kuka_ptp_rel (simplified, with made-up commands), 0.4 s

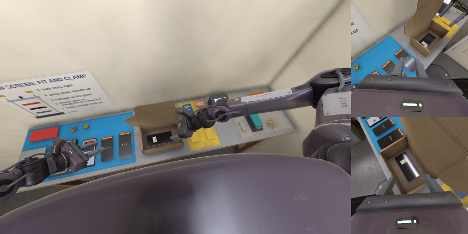R joints 70 52 -117 111 -16 -11 -112, 393 -67 138, 21 57 -80, 90 -43 -7, 84. L joints 47 100 -99 123 -4 10 -129, 351 285 209, 47 -55 -69, -76 -65 0, 30. Torso joints 925. Base. Head -11 61. Camera 118 -12 794, 47 -10 -88, -20 -98 0

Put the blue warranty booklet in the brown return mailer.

R: PTP_REL {A1 3.86, A2 11.05, A3 -0.54, A4 3.87, A5 -4.43, A6 -2.72, A7 8.93}
L: PTP_REL {A1 -0.01, A2 -0.16, A3 -0.02, A4 -0.14, A5 0.02, A6 -0.01, A7 0.02}
